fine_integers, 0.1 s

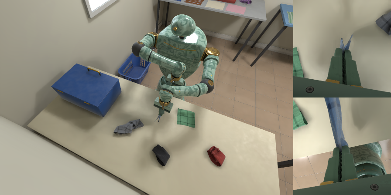R 429 68 152, 8 0 -100, 1 -100 1, 2. L 656 68 152, 16 -1 -99, -5 -100 0, 2. Base. Camera 1077 148 960, -51 -23 -83, -42 91 1
42904,6839,15197,31342,116,1199,219,65595,6758,15192,31271,-711,2579,249,0,0,0

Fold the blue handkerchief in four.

42686,7827,15341,31342,118,1191,317,65464,7724,15316,31253,-572,2700,316,1,1,3
